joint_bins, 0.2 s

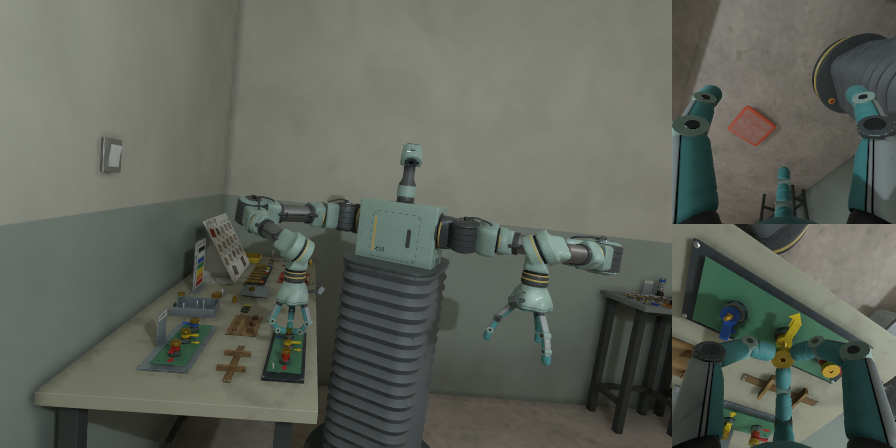R joints 91 36 -105 109 -121 91 -163, 461 -152 63, 0 0 -100, 87 50 0, 19, tips 0 -19 132, 15 8 132, -16 8 132. L joints 74 90 -70 131 -125 114 -82, 301 423 150, 0 0 -100, 7 -100 0, 142, tips 0 82 147, 71 -41 147, -71 -41 147. Torso joints 344. Base. Camera 1314 367 488, -89 -43 -11, -44 89 11

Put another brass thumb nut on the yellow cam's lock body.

128 129 128 129 128 128 128 9 128 128 128 128 128 128 128 127 129 128 128 128 128 128 128 128 255 128 128 128 128 128 128 128 128 128 128 128 128 128
